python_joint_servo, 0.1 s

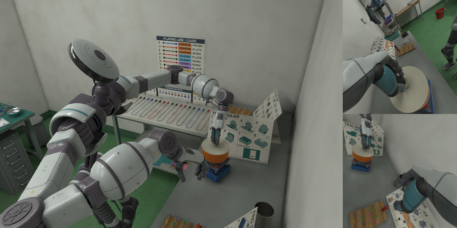R joints 122 76 -93 132 83 -63 31, 546 -241 405, 0 0 -100, 87 50 0, 44, tips 21 26 153, 34 90 155, 9 91 155. L joints 100 60 -87 102 117 -67 -59, 629 228 267, 0 0 -100, 7 100 0, 24, tips 22 -36 153, 34 -80 154, 9 -80 154. Torso joints 524. Base. Camera 648 -963 1127, -20 84 -51, 98 21 -3
right.servo_j([2.125, 1.319, -1.628, 2.307, 1.440, -1.104, 0.534])
right.gripper.move(0.044)
right.move_thumb(0.021, 0.026, 0.153)
right.move_index(0.034, 0.090, 0.155)
right.move_middle(0.009, 0.091, 0.155)
left.servo_j([1.741, 1.052, -1.516, 1.781, 2.051, -1.166, -1.038])
left.gripper.move(0.024)
left.move_thumb(0.022, -0.036, 0.153)
left.move_index(0.034, -0.080, 0.154)
left.move_middle(0.009, -0.080, 0.154)
torso.move(0.524)
base.move(0.000, 0.000, 0.000)

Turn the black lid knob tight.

right.servo_j([2.127, 1.321, -1.626, 2.308, 1.443, -1.104, 0.533])
right.gripper.move(0.045)
right.move_thumb(0.021, 0.025, 0.153)
right.move_index(0.034, 0.091, 0.155)
left.servo_j([1.750, 0.955, -1.513, 1.667, 2.140, -1.409, -1.383])
left.gripper.move(0.009)
left.move_thumb(0.023, -0.057, 0.147)
left.move_index(0.032, -0.070, 0.151)
left.move_middle(0.008, -0.071, 0.151)
